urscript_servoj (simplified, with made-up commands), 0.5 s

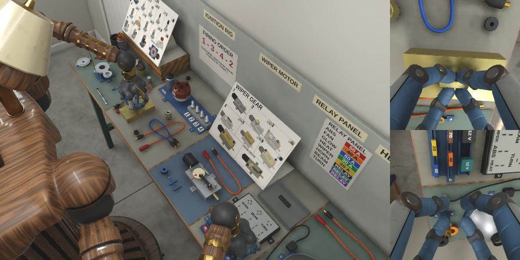R joints 104 80 -95 140 66 -90 81, 427 -513 159, 19 -15 -97, 68 -70 24, 30, tips 0 -25 179, 25 0 179, 0 25 179, -25 0 179. L joints 74 93 -109 130 -101 74 -75, 495 354 91, 0 0 -100, -66 -75 0, 15, tips 0 17 178, 16 4 176, -3 -17 177, -18 -4 177. Torso joints 374. Base. Camera 76 -760 1338, 35 51 -78, 81 -58 -1
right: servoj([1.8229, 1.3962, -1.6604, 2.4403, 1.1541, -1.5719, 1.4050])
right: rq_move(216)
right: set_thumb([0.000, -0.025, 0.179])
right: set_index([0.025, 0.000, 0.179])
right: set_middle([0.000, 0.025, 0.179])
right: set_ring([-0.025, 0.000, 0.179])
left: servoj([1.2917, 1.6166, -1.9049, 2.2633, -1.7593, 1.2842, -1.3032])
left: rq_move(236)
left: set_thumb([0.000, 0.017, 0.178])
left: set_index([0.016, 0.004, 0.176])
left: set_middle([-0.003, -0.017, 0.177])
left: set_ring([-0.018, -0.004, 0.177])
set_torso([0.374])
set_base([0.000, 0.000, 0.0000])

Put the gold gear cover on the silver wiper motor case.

right: servoj([1.8224, 1.3946, -1.6629, 2.4411, 1.1511, -1.5715, 1.4065])
right: set_thumb([0.000, -0.024, 0.179])
right: set_index([0.024, 0.000, 0.179])
right: set_middle([-0.001, 0.025, 0.178])
right: set_ring([-0.026, 0.000, 0.179])
left: servoj([1.1293, 1.6169, -1.7620, 2.4002, -1.8067, 1.3737, -0.6284])
left: rq_move(255)
left: set_thumb([0.000, 0.004, 0.170])
left: set_index([0.003, -0.010, 0.168])
left: set_middle([0.005, 0.000, 0.167])
left: set_ring([-0.001, 0.010, 0.167])
set_torso([0.375])
set_base([0.000, 0.000, 0.0001])
